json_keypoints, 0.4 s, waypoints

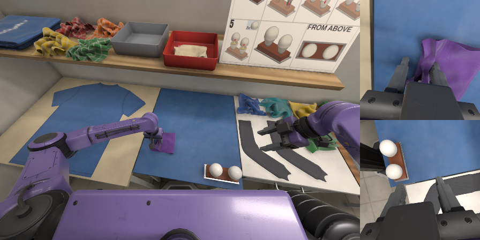R 309 -335 246, 8 41 -91, 98 -20 0, 60. L 409 141 14, 0 -2 -100, -7 -100 2, 43. Base. Head 0 57. Camera 118 0 696, 54 0 -84, 0 -100 0
{"right": {"points": [299.6, -384.3, 354.7, 270.4, -327.6, 245.5, 348.4, -343.3, 245.5]}, "left": {"points": [409.5, 143.4, 133.9, 407.1, 109.8, 14.5, 411.8, 172.4, 13.3]}, "base": [0.0, 0.0, 0.000], "head": [0.000, 1.001]}

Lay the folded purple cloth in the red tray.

{"right": {"points": [300.6, -384.7, 354.4, 271.3, -328.0, 245.2, 349.3, -343.7, 245.1]}, "left": {"points": [408.3, 130.4, 129.6, 405.9, 96.8, 10.2, 410.5, 159.5, 9.0]}, "head": [0.002, 1.002]}
